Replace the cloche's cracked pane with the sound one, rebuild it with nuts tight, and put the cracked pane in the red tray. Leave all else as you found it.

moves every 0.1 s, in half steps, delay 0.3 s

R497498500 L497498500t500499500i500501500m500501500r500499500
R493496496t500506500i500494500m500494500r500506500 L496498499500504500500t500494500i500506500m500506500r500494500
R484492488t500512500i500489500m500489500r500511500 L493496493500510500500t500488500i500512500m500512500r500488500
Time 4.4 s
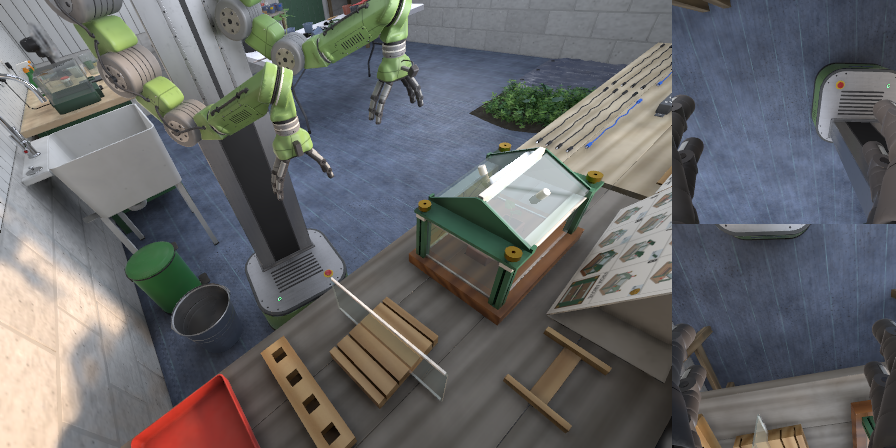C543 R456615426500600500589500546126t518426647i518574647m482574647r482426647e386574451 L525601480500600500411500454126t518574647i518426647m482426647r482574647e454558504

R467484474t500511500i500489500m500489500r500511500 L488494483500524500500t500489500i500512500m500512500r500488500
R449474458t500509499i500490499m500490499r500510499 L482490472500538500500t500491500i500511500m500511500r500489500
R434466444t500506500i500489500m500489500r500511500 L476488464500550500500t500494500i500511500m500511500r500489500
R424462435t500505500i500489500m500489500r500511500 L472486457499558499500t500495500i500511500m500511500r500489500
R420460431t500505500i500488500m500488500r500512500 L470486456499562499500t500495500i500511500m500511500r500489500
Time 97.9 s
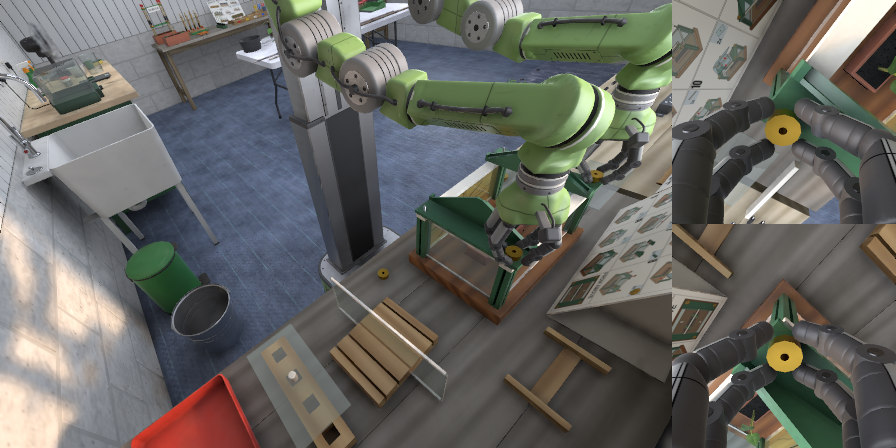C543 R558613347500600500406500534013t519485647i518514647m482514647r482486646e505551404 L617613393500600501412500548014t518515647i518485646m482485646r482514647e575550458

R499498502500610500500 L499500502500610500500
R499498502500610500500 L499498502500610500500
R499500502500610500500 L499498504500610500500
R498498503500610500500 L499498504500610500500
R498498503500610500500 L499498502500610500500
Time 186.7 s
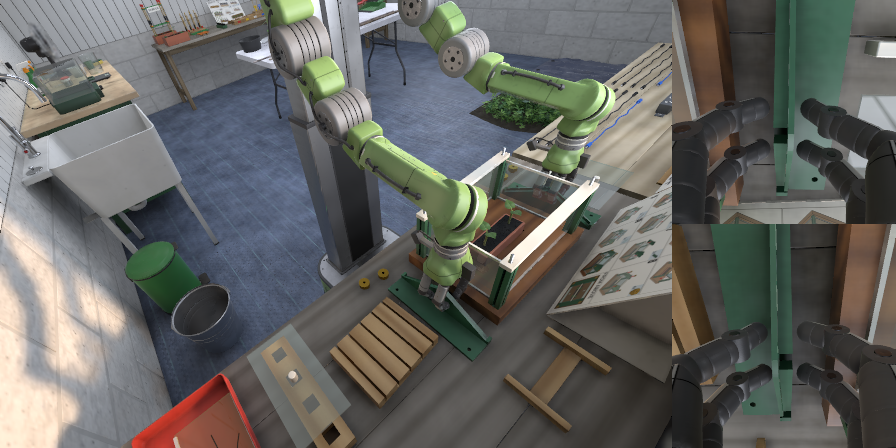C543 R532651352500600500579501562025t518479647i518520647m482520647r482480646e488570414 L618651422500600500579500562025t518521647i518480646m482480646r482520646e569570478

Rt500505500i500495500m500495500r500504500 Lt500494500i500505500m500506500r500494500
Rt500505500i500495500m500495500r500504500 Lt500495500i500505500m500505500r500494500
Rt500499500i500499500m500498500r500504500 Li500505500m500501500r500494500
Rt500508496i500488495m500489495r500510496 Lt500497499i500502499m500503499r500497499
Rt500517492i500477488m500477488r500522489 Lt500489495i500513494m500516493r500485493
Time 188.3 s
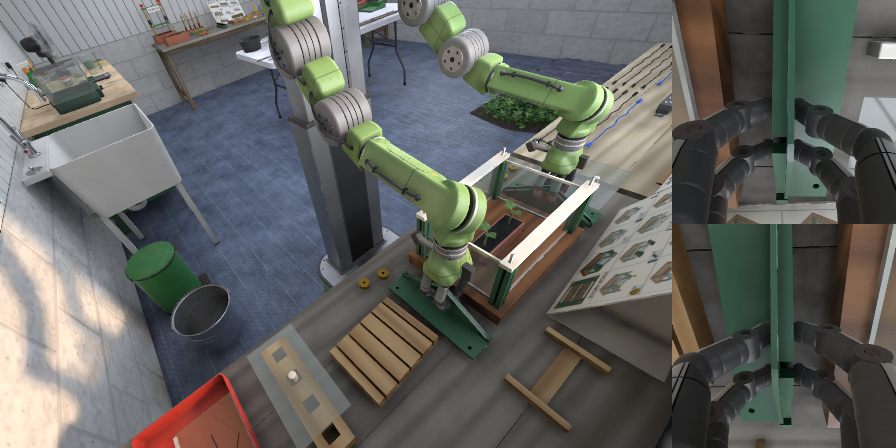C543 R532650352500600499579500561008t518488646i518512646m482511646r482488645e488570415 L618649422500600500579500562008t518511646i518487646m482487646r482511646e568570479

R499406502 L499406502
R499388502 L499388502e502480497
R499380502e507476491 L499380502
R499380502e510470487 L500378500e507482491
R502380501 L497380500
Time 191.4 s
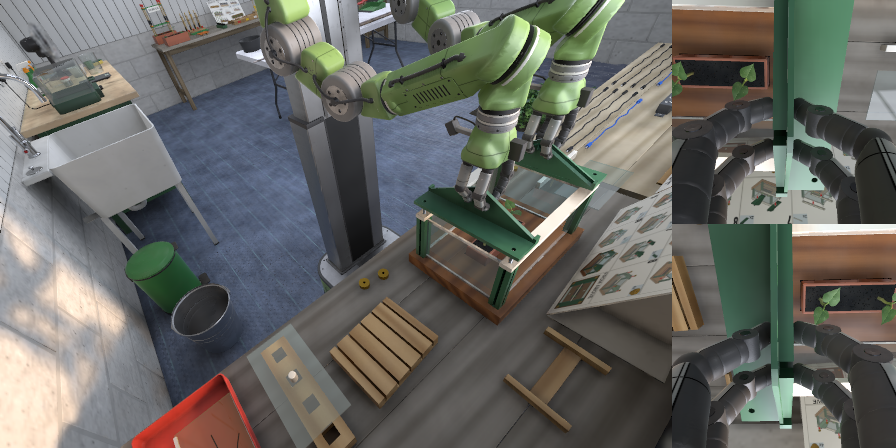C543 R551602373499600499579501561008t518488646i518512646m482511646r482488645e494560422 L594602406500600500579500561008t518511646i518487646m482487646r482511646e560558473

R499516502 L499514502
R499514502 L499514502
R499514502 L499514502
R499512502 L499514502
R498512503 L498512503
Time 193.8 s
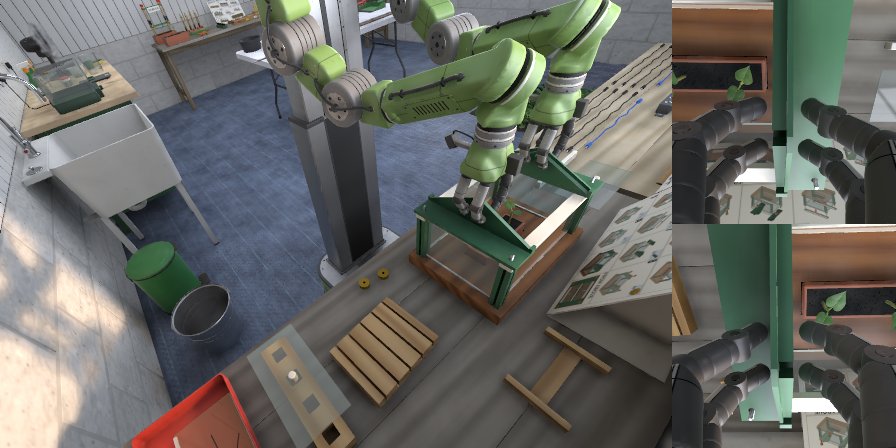C543 R551609373499600499579501561023t518481646i518520646m482520646r482480646e494564422 L594607406501600500580499560024t518520647i518480647m482480647r482520647e560559474

R499486502 L499488502
R499474502 L499474502
R499460502 L498460503
R498452503t500502500i500498500m500498500r500502500 L498452503t500497500i500503500m500503500r500497500
R495446503502496501500i500496499m500497499r500503499 L499448507500496500500t500496499i500505499m500506498r500494498
R484448500502490501500t500509497i500486495m500486495r500513496 L505452517500490500500t500489496i500515495m500516494r500484494
R456458501500474500500t500500501i500499500m500499500r500500501 L515472545502472501500t500497500i500504499m500505499r500496499
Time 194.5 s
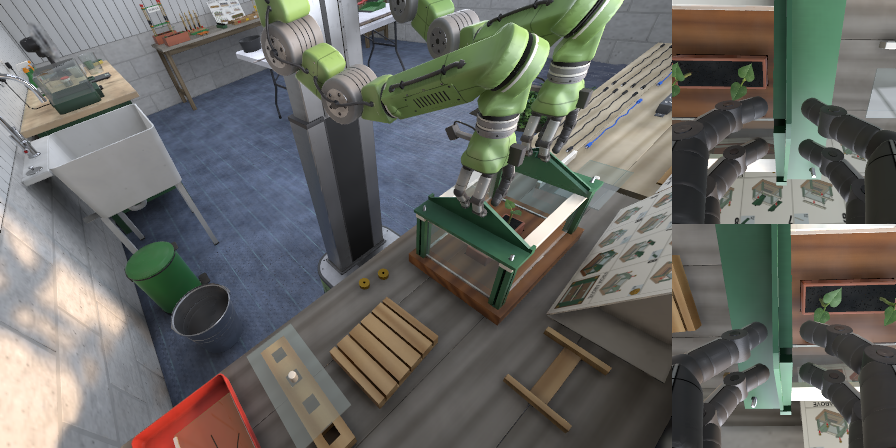C543 R551602373500600499579501561023t518481646i518520646m482520646r482480646e494561422 L594600406501600500580499560023t518519647i518480647m482480647r482520647e560556474

R424472499500458500500t500507498i500490497m500490497r500510497 L524494573502454501500t500502502i500497502m500496502r500503502
R402496501500444500500t500497502i500506503m500505503r500496503 L526526590500442500500t500505502i500493503m500492503
R395522501500438500500r500497502 L526552592500440500500
R403556500500444503500r500494502 L527574588502444501500
R417582498500452503500t500498500 L529582582502446501500r500501500
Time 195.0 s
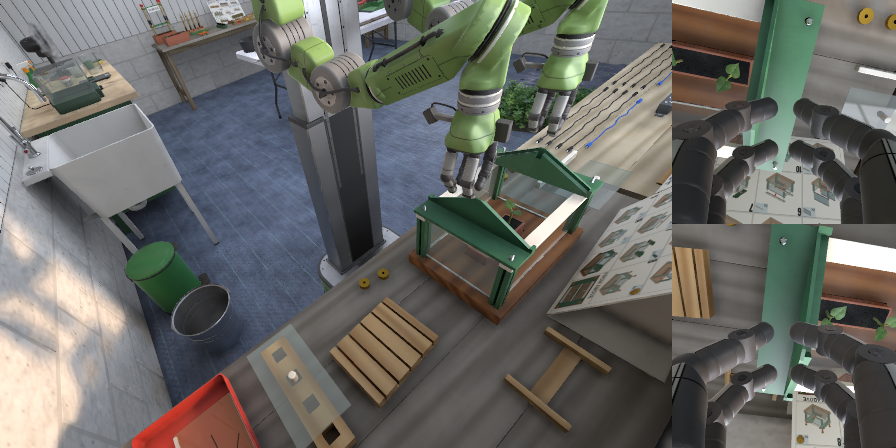C543 R537593372500600499559501581007t518487645i518510644m482511644r482489645e486556425 L599596419501600500558500581015t518516647i518485646m482485646r482515646e559554483

R428598497500458503500i500501500r500499500 L530586578500448500500
R431598497500460500500 L528586578501448498500
R429598500500460500500 L526584580501448498500
R428596501498460499500 L525584581500448497500
R428596504498460499500e483518522 L523586580498450499500e479534529
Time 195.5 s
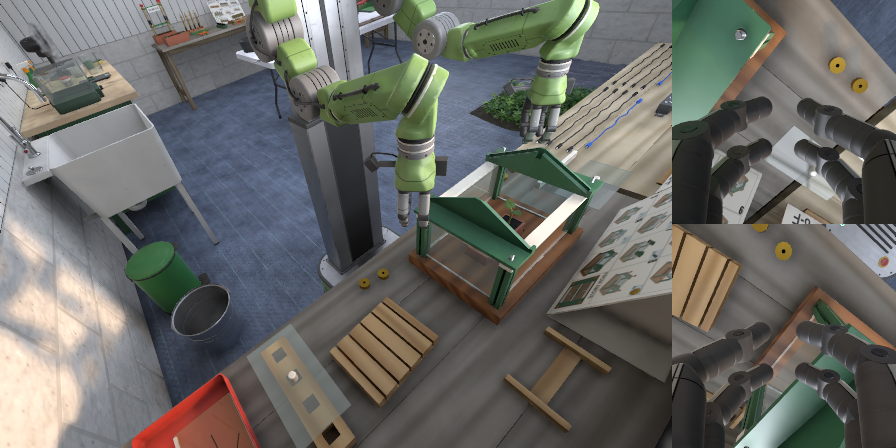C543 R516614372500600500519500598018t518483646i518517647m482516647r482483647e473565435 L606617441499600500513500599018t518517646i518483647m482483647r482517647e554563496

R429594503497460500500 L523584577498450499500
R433590501497462500500 L524582570501454498500
R440582498499464502500 L521578560501460498500
R450568499499470502500 L517566549500468497500
R460554499497476500500 L512552540500474497500
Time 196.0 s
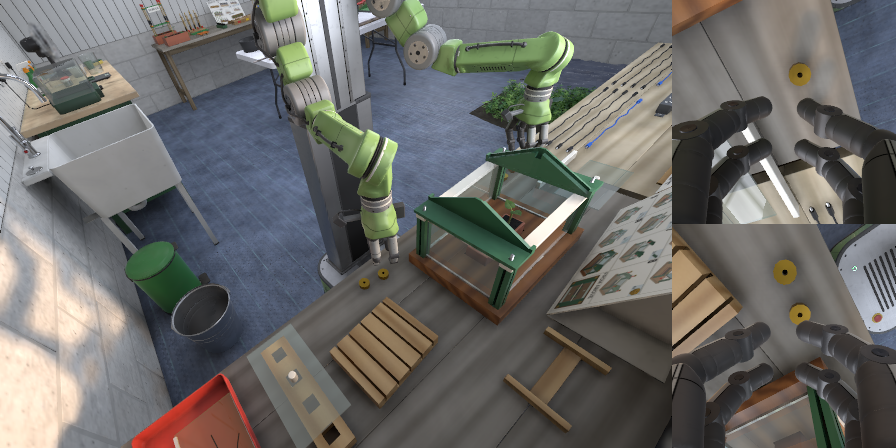C543 R498639372501600500483500599018t518483646i518517647m482516647r482483647e468570442 L613639460499600500468500595018t518517646i518483647m482483647r482517647e549570503

R472536500498484499500 L509534527500482497500
R482522501500492500500 L505520517501490498500
R492508501499496502500 L501508508
R497502500
hold
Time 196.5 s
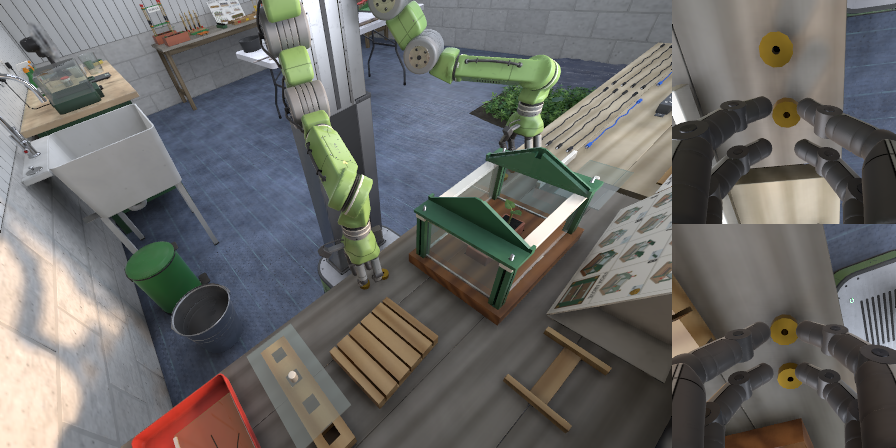C543 R489652371501600501464499593018t518483646i518517647m482516647r482483647e467572443 L616651469500600500449500586018t518517646i518483647m482483647r482517647e549572504

R499498502
hold
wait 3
R499508502 L499510502
R499518502t500502500i500497500m500498500r500502500 L499520502t500498500i500502500m500503500r500498500
R499526502i500496499m500496499r500504499 L499526502t500497499i500505498m500505498r500495498
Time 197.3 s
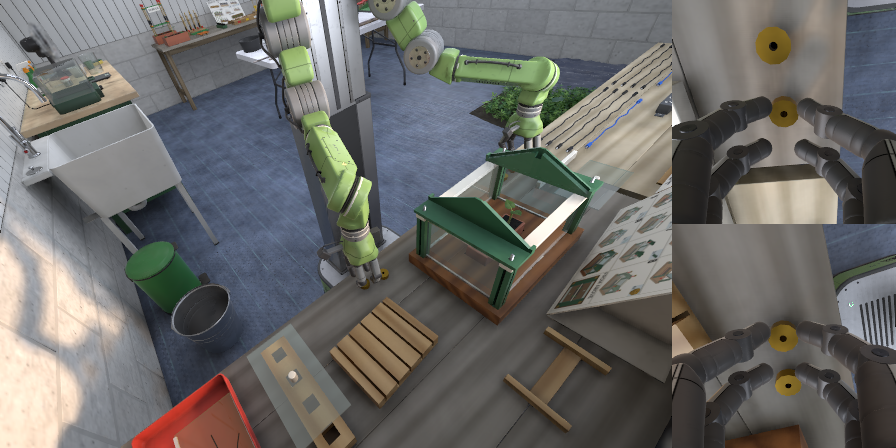C543 R489652371500600500464500593018t518483646i518517647m482516647r482483647e467572443 L616652470500600500449500586018t518517646i518483647m482483647r482517647e549572504

R499528502t500506498i500491497m500490497r500509497 L500526500t500499500i500502500m500502500r500498500
R500524500t500504500i500496500m500496500r500504500 L497524500t500496500i500505500m500504500r500496500
R499518502t500504501i500497501m500497501r500503501 L500516500t500497501i500503501r500497501
R499510502t500502501i500498501m500498501r500502501 L499510502t500496500i500505500m500504500r500496500
Rt500504500i500496500m500496500r500504500 Lt500496500i500505500m500504500r500495500
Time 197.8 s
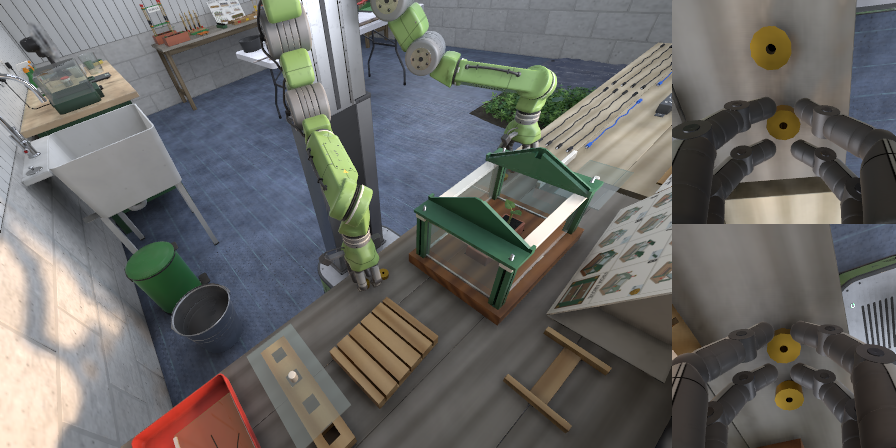C543 R489658371500600500464500593007t518488645i518511645m482510645r482489645e467574442 L616658470500600501449499586012t518514646i518486646m482486646r482514646e550574503

Rt500505500i500495500m500495500r500505500 Lt500495500i500505500m500504500r500495500
Rt500505500m500495500 L499498502i500505500m500504500r500495500
Rt500501500i500499500m500499500r500501500 Lt500495500i500505500m500505500r500495500
R499498502t500505498i500493497m500493497r500507497 Lt500498499i500504498m500503499r500497498
R499492502t500509496i500488494m500487494r500513494 L499492502t500494497i500510495m500508496r500491496
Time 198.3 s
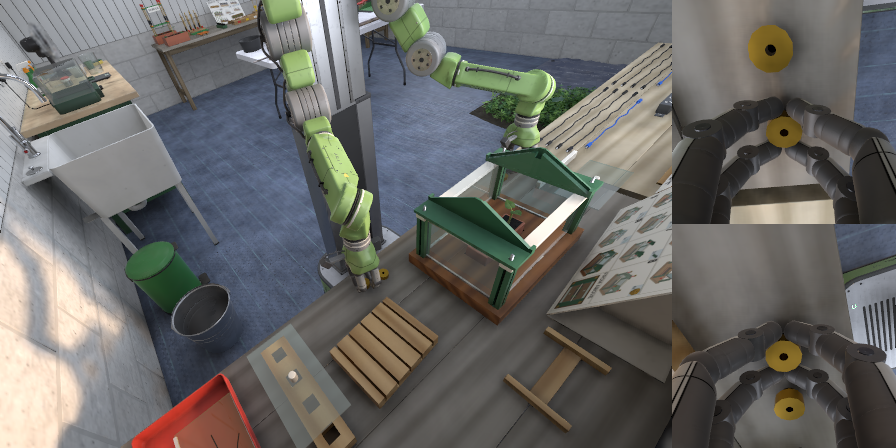C543 R489659371500600500464500593000t519492647i518508647m482507647r482492647e467574442 L616659470500600500449500586000t518508647i518492647m482491647r482508647e550574503

R499484502t500511495i500485493m500485493r500515493 L499484502t500490496i500515493m500513494r500486494
R499476502 L499476502t500489495i500515493m500514493r500485493
R499472502 L496474502m500514494
R497474500i500489495 L500474500m500511495
R499480502 L499482502
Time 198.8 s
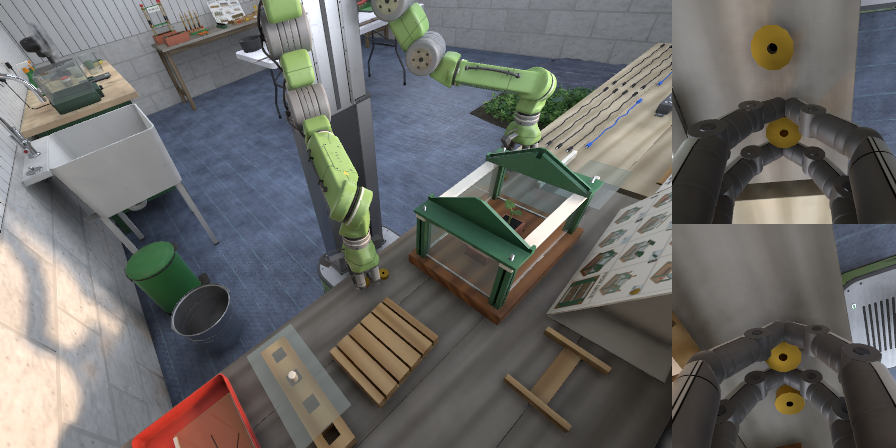C543 R489657371500600500464500593000t519497645i518504645m482502645r482496645e467573443 L616657470500600500449500586000t519504646i518498645m482496645r482503646e550573503

L500490500t499493497
hold
hold
hold
R507490498500494500500 L499490494500492500500
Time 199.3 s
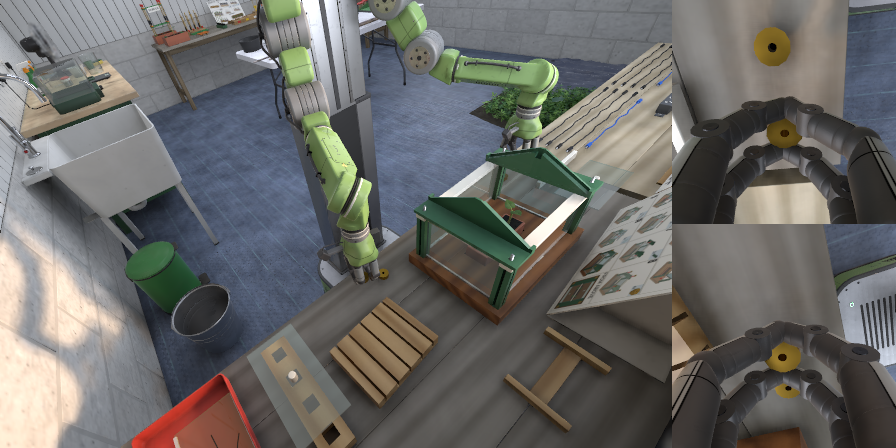C543 R489653371500600500464500593000t519497645i518503645m482502645r482496645e467573443 L616653470500600500449500586000t519504646i518498645m482496645r482503645e549573504

R517480495500484500500 L499480482498484499500
R533462488500466500500 L500462462498472499500
R549448483500452500500 L499448446500460500500
R567432477500438500500 L500432429500448500500
R577422474501428498500 L500424416499440502500
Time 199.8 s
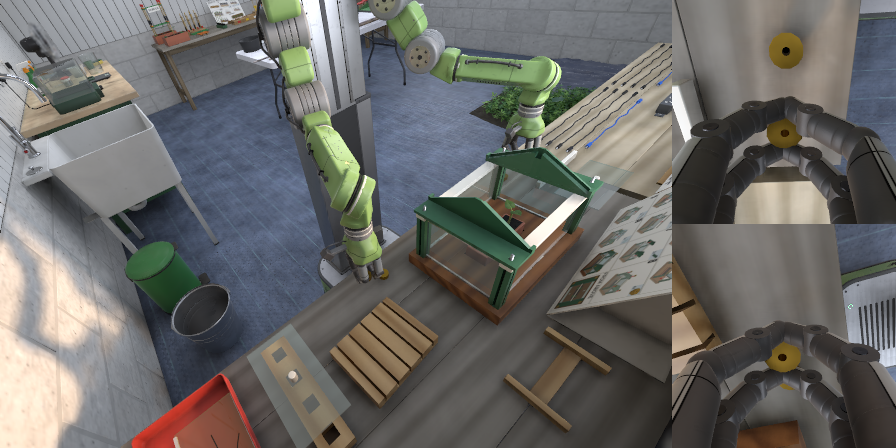C543 R492649370500600500453500588000t519497645i518503645m482502645r482496645e468572442 L616649465500600500440500580000t519504646i518498645m482496645r482503645e550572503

R582416471501424498500 L501418412499436502500
R581418472501424498500 L501416412499436502500
R581416472501424498500 L500418413499436502500
R580416474501424498500 L501416412499434502500
R580416474500422500500 L501416412500434500500
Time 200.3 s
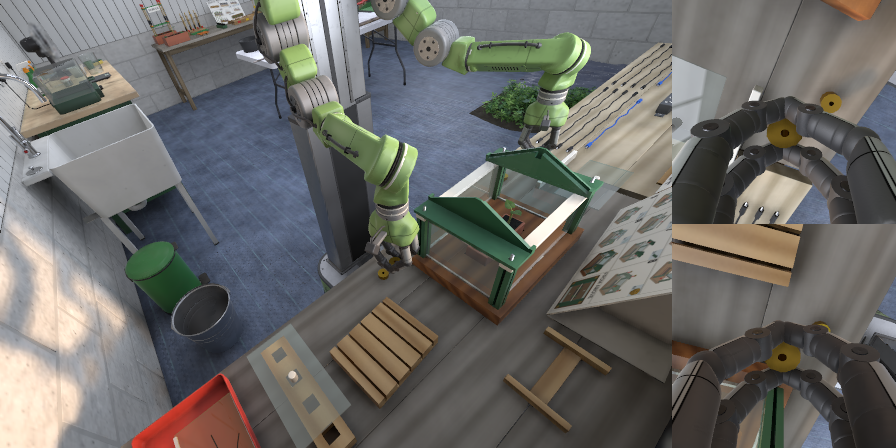C543 R512630363500600500410500544000t519497645i518503645m482502645r482496645e475566430 L616630444501600500408500539000t519504646i518498645m482496645r482503645e558564495

R581420472500422500500 L500418410500434500500
R588430470501416498500 L499432405499430502500
R594448468501410498500 L501446399499426502500
R594472468500410497500 L502470394500424500500
R588494470500416497500 L501492399498426499500
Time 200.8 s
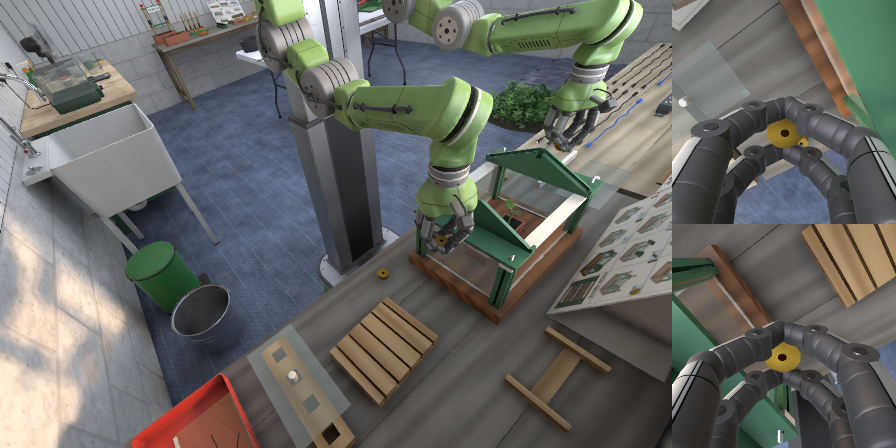C543 R534609355499600501403499474000t520497645i518503645m482502645r482496645e488554417 L617610420500600500402500481000t519504646i518498645m482496645r482503645e567551479

R573506476500430497500 L499504415498436499500
R556506481498446499500 L498506435498450499500
R536504490497462498500e524486483 L497504459498466499500e513492464
R521502496498476496500e517486488 L497502478497480498500
Re509492492 L498500493497490498500
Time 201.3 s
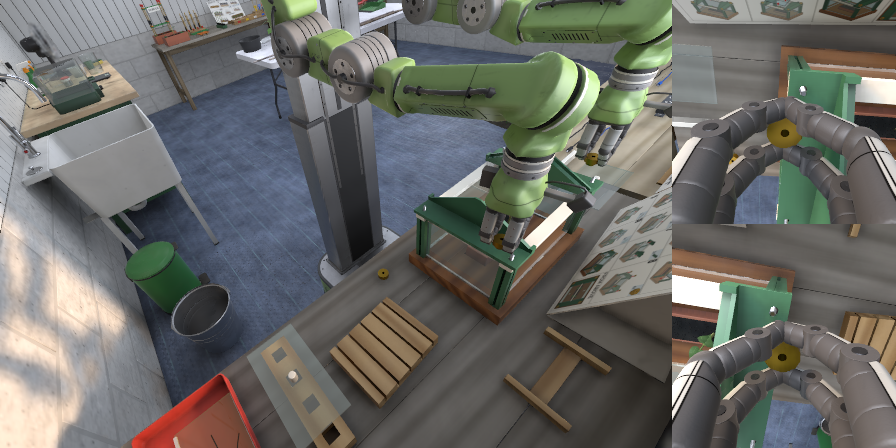C543 R555607348499600501441500419000t520497645i518503645m482502645r482496645e503544405 L617607396499600501430501429000t519504646i518498645m482496645r482503645e574540460

Lt499492496
R498500503500500500500
hold
hold
hold
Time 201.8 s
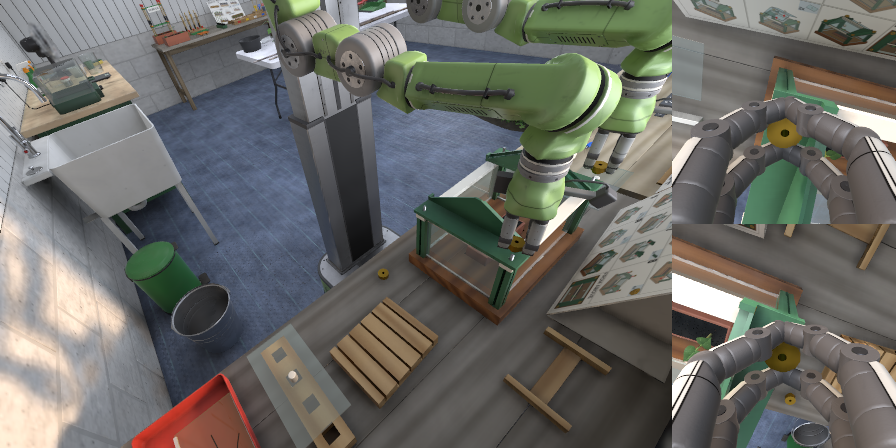C543 R558608347500600501451500413000t520497645i518503645m482502645r482496645e505542404 L617608393501600500437501422000t519504646i518498645m482496645r482503645e575540458

hold
hold
hold
hold
L499498502
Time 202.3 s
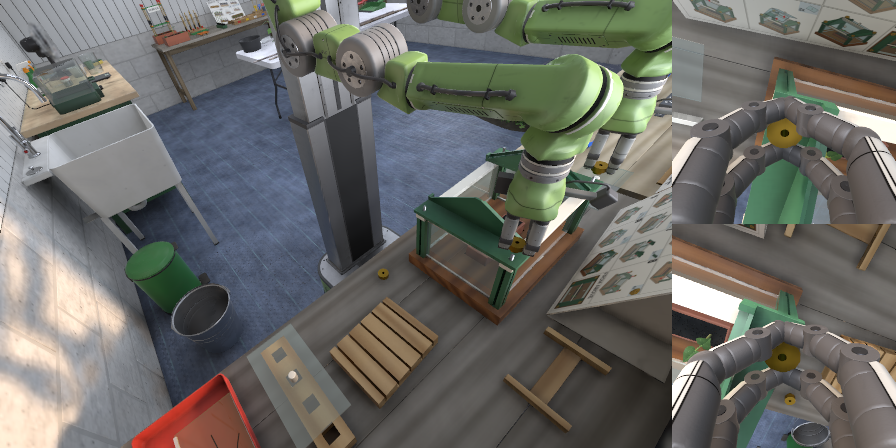C543 R558608347500600501451500413000t520497645i518503645m482502645r482496645e505542404 L617608393501600500437501422000t519504646i518498645m482496645r482503645e575540458

hold
hold
R497504500 L498506503
R497512500500498500500 L499512504500498500500
R497514500498486499500 L499516504500484500500
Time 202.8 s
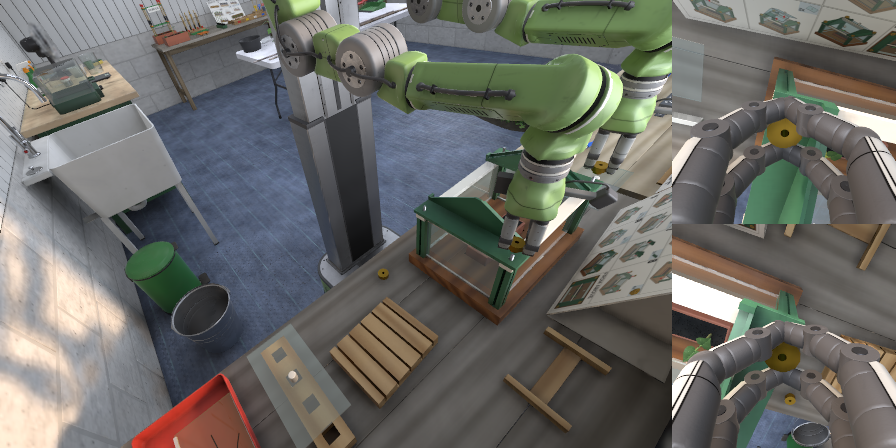C543 R558608347500600501451500413000t520497645i518503645m482502645r482496645e505542404 L617608393501600500437501422000t519504646i518498645m482496645r482503645e575540458

R499512502498472499500 L500514503499470502500
R499512502500466500500 L498512503499464502500
R499510502500466500500 L498508503500466500500
R498508503500472500500 L498506503500472500500
R499504502498478499500 L499504502498478499500
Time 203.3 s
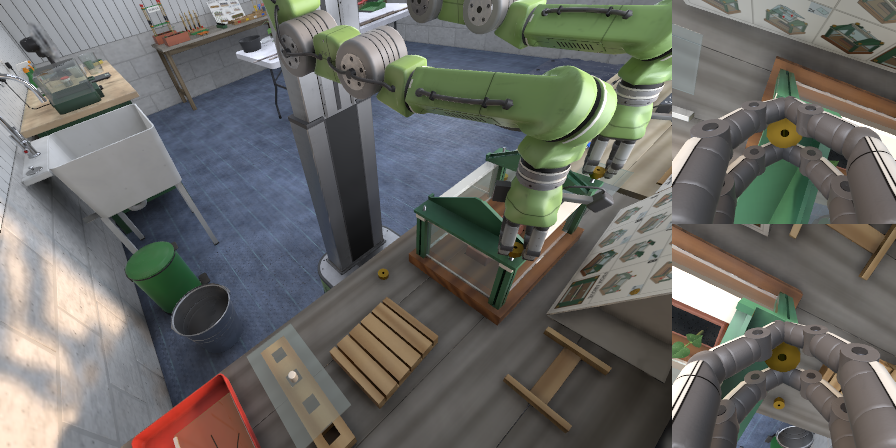C543 R558612346500600500465500406000t520497645i518503645m482502645r482496645e505543403 L618612393500600500451500413000t519504646i518498645m482496645r482503645e575541458

R499502502498488499500 L499502502498486499500
hold
Lr500489495
R499498502500500500500
hold
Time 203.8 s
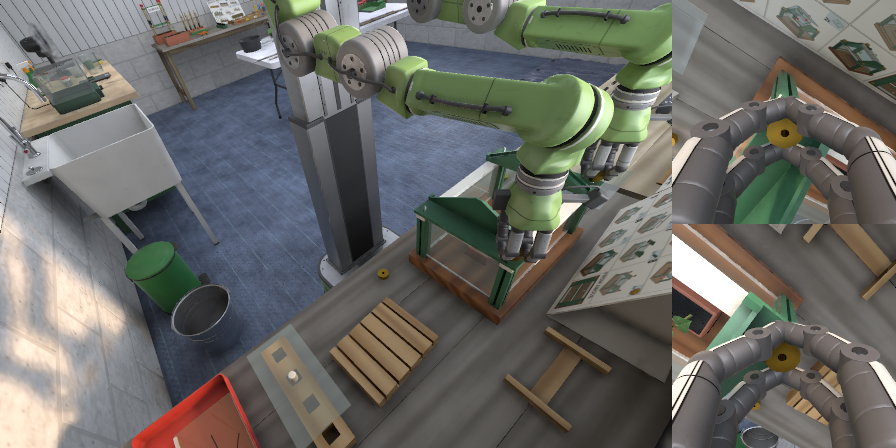C543 R558613347500600500481500402000t520497645i518503645m482502645r482496646e505543403 L618613393500600500467500406000t519504646i518498645m482496645r482503645e575540458

hold
R498498503500546500500 L498500503500546500500
R498498503500592500500 L498500503500592500500
R499498502500612500500 L499500502500614500500
R499498502500614500500 L499500502500614500500
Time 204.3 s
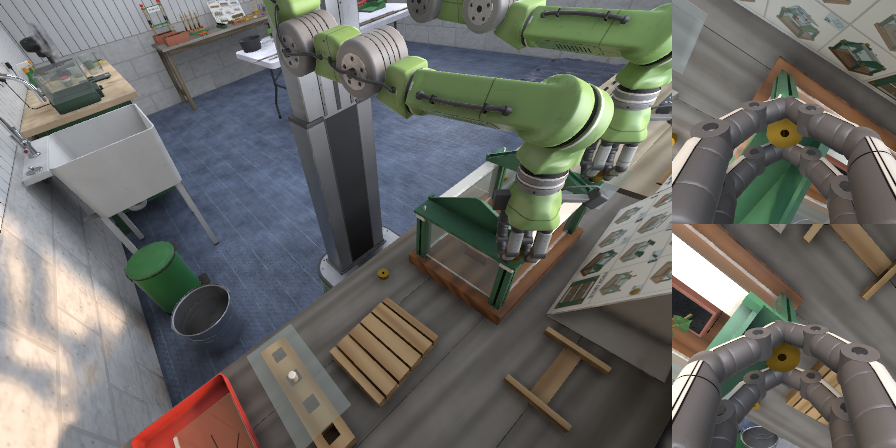C543 R558613347500600500470500405000t520497645i518503645m482502645r482496645e505543403 L617613393500600500456500410000t519504646i518498645m482496645r482503646e575541458

R499498502500614500500 L499498502500614500500
R499498502500614500500 L498500503500614500500
R499498502500614500500 L499500502500614500500
R499498502499616502500 L499500504500616500500
R499498502499616502500 L499498504500616500500
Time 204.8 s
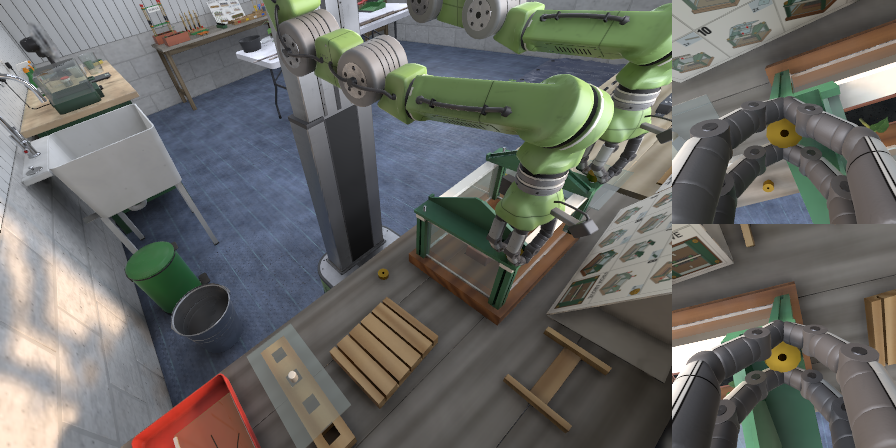C543 R558613347500600500403500475000t520496646i518503645m482502645r482497645e505547403 L617613393500600500400500490000t519503646i518497646m482496645r482503646e575544458

R499498502500614500500 L499500502500614500500
R499498502500614500500 L499500502500614500500
R499498502500614500500 L498498503500616500500
R499498502499614502500 L498498503500616500500
R499498502500614500500 L499500502500614500500
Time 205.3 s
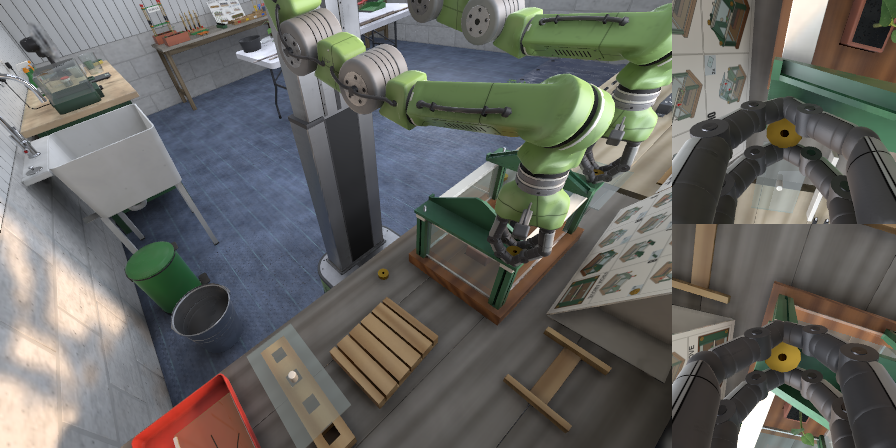C543 R558613347500600500429500570000t520496646i518503645m482503645r482497645e505551403 L618613393500600500440500580000t520503646i518497645m482497645r482503646e575547458

R498498503500614500500 L499498502500614500500
R496498502500616500500 L499498502500614500500
R497498500499616502500 L499498502500614500500
R499498502500616500500 L500498503498616499500
R499498502500614500500 L499498504498616499500
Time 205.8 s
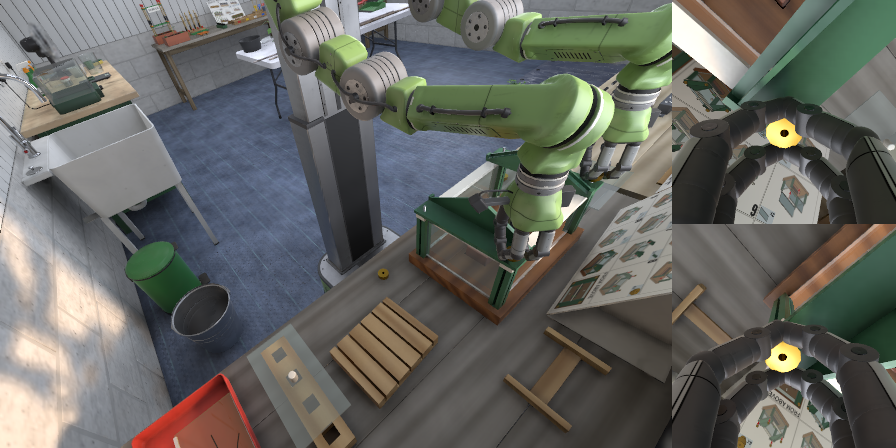C543 R558613347500600500523500597000t520496646i518503645m482503645r482497645e505554403 L617613393500600500538500593000t520503645i518497646m482497645r482503646e575549458

R498498503500614500500 L499498504500614500500
R498498503500614500500 L499498502501614498500
R499498502500614500500 L499498502500614500500
R497498500500616500500 L498498503500616500500
R497498500500616500500 L499498502500614500500
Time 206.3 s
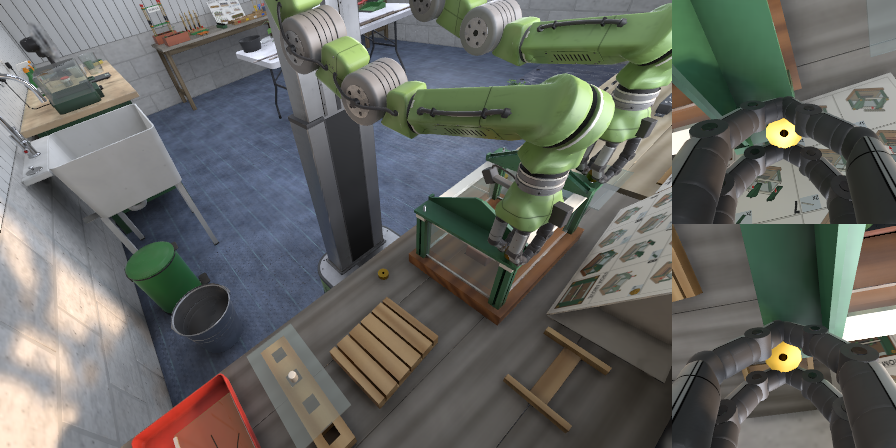C543 R558613347500600500595500530000t520496646i518503645m482503646r482497645e505556403 L618613393500600500599500515000t520502645i518497646m482497645r482503646e575552458

R498498503500614500500 L499498502498614499500
R498498503500614500500 L499498502498616499500
R498498503500614500500 L498498503500616500500
R499498502500608500500t499507497r500510495 L498498503500608500500t499494497
R499496502500570500500t499503498i500495497m500494497r500505497e504496495 L499498502500568500500t499498498i500507496m500505497r500494496e504512495
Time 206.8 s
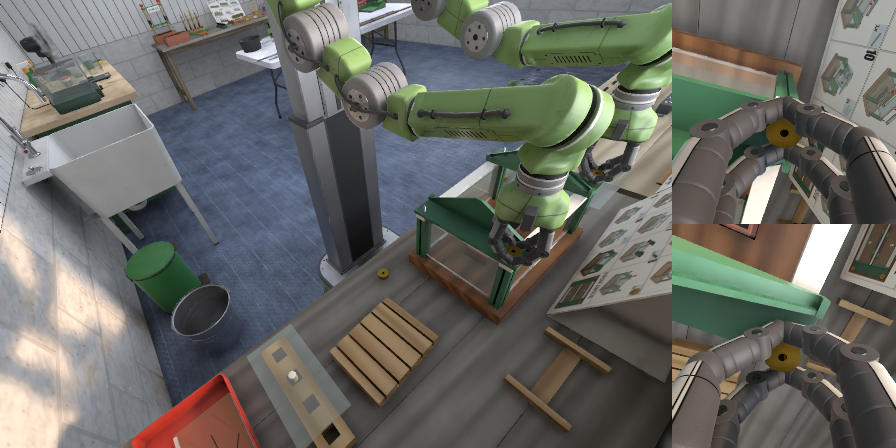C543 R558613347500600500575500434000t520496646i518503645m482503645r482497645e505558403 L618613393500600500564500423000t520503645i518497646m482497645r482503646e575554458

R499496502498528499500t499496500i500504500m500504500r500496500 L499498502500526500500t499506500i500496499m500496500r500504499
Rt499490501i500511501m500511501r500489501 Lt499511501i500489501m500490501r500510501
Rt499490501i500512502m500512501r500488502 Lt499511502i500488502m500489502r500511502
Rt499492501i500512502m500510501r500489502 Lt499508501i500489502m500489502r500511502
Rt499497500i500505501m500504501 Lt500502501m500494501r500505501
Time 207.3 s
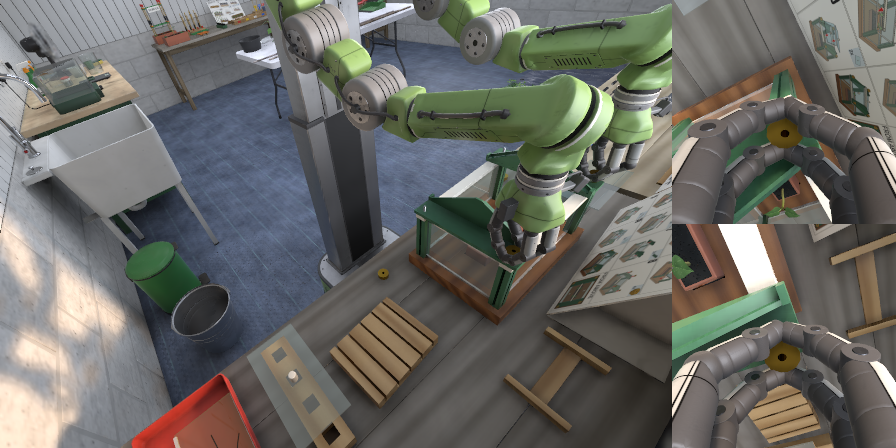C543 R558613346501600500533500405000t519492646i518506645m482506645r482494645e505558403 L618613393500600500518500402000t519508645i518494645m482493645r482506645e575556458

Rt499500500i500501500r500499500 Li500499500m500499500r500501500
R498498503500492500500t500501500r500501500 L499498502500494500500t500499500
R498498503500454500500 L499498502500456500500
R499498502500414500500i500499500 L498498503500412500500
R499498502500392500500r500501500 L498498503500390500500
